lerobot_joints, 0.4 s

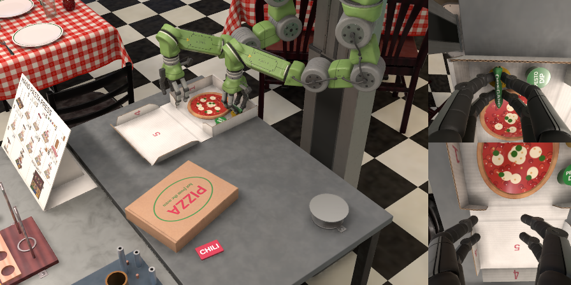R joints 16 -19 83 50 119 149 12, 471 -310 95, 0 0 -100, -1 100 0, 75, tips 18 -45 147, 18 45 147, -18 45 147, -18 -45 147. L joints -58 -21 84 40 47 -129 -74, 297 -154 44, 0 0 -100, 100 1 0, 2, tips 19 6 148, 18 -12 148, -18 -10 148, -18 9 148. Torso joints 676. Base. Camera 1311 1177 1241, -44 -64 -63, -81 58 -3
{"right_j1.pos": 15.9, "right_j2.pos": -19.2, "right_j3.pos": 82.7, "right_j4.pos": 49.7, "right_j5.pos": 118.7, "right_j6.pos": 149.4, "right_j7.pos": 12.1, "right_grip.pos": 59, "right_thumb_x.pos": 18.3, "right_thumb_y.pos": -45.3, "right_thumb_z.pos": 146.9, "right_index_x.pos": 18.4, "right_index_y.pos": 45.3, "right_index_z.pos": 146.7, "right_middle_x.pos": -18.4, "right_middle_y.pos": 45.1, "right_middle_z.pos": 146.7, "right_ring_x.pos": -18.4, "right_ring_y.pos": -45.4, "right_ring_z.pos": 146.7, "left_j1.pos": -58.4, "left_j2.pos": -21.0, "left_j3.pos": 83.9, "left_j4.pos": 40.3, "left_j5.pos": 46.7, "left_j6.pos": -129.4, "left_j7.pos": -74.4, "left_grip.pos": 2, "left_thumb_x.pos": 18.8, "left_thumb_y.pos": 6.1, "left_thumb_z.pos": 147.6, "left_index_x.pos": 18.4, "left_index_y.pos": -12.2, "left_index_z.pos": 148.0, "left_middle_x.pos": -18.4, "left_middle_y.pos": -10.2, "left_middle_z.pos": 147.8, "left_ring_x.pos": -18.4, "left_ring_y.pos": 8.5, "left_ring_z.pos": 148.1, "t1.pos": 676.1, "forward.pos": 0.0, "left.pos": 0.0, "turn_left.pos": 0.0}

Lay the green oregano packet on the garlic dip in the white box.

{"right_j1.pos": 15.8, "right_j2.pos": -19.4, "right_j3.pos": 82.8, "right_j4.pos": 49.8, "right_j5.pos": 118.7, "right_j6.pos": 149.4, "right_j7.pos": 12.1, "right_grip.pos": 59, "right_thumb_x.pos": 18.3, "right_thumb_y.pos": -45.1, "right_thumb_z.pos": 146.9, "right_index_x.pos": 18.4, "right_index_y.pos": 45.7, "right_index_z.pos": 146.7, "right_middle_x.pos": -18.4, "right_middle_y.pos": 45.0, "right_middle_z.pos": 146.7, "right_ring_x.pos": -18.4, "right_ring_y.pos": -45.7, "right_ring_z.pos": 146.7, "left_j1.pos": -58.2, "left_j2.pos": -21.5, "left_j3.pos": 84.2, "left_j4.pos": 40.6, "left_j5.pos": 46.7, "left_j6.pos": -129.5, "left_j7.pos": -74.5, "left_grip.pos": 0, "left_thumb_x.pos": 18.8, "left_thumb_y.pos": -3.0, "left_thumb_z.pos": 143.7, "left_index_x.pos": 18.4, "left_index_y.pos": 1.4, "left_index_z.pos": 142.5, "left_middle_x.pos": -18.4, "left_middle_y.pos": 1.7, "left_middle_z.pos": 142.8, "left_ring_x.pos": -18.4, "left_ring_y.pos": -3.6, "left_ring_z.pos": 143.0, "t1.pos": 676.1, "forward.pos": 0.1, "left.pos": -0.1, "turn_left.pos": 0.0}
